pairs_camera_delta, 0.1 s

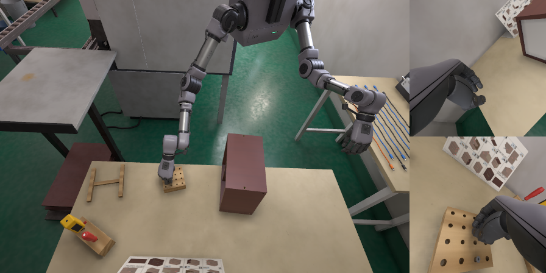R -185 232 1121, -4 61 79, -16 78 -61, 0, tips 16 41 122, 21 56 124, 5 57 124, -11 40 61, -27 39 54. L 629 50 924, -4 64 77, 27 -74 62, 16, tips 15 -31 124, 22 -62 125, 5 -62 125, -12 -63 122, -32 -64 110. Base. Camera 1855, 3 -61 -79

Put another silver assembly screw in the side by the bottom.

R: position x=+0 y=+0 z=+2 rotation rx=+0.1 ry=+0.0 rz=+0.0 grip=+16 thumb thumb_x=-1 thumb_y=-9 thumb_z=+2 index index_x=+1 index_y=+6 index_z=+2 middle middle_x=+0 middle_y=+4 middle_z=+1 ring ring_x=+0 ring_y=+0 ring_z=+5 little little_x=+0 little_y=-2 little_z=+5 | L: position x=+0 y=+0 z=+0 grip=+1 thumb thumb_x=+0 thumb_y=+0 thumb_z=+0 index index_x=+0 index_y=+0 index_z=+1 middle middle_x=+0 middle_y=+0 middle_z=+0 ring ring_x=+0 ring_y=+0 ring_z=+0 little little_x=+0 little_y=+0 little_z=+0 | base forward=+0 left=+0 turn_left=+0.0
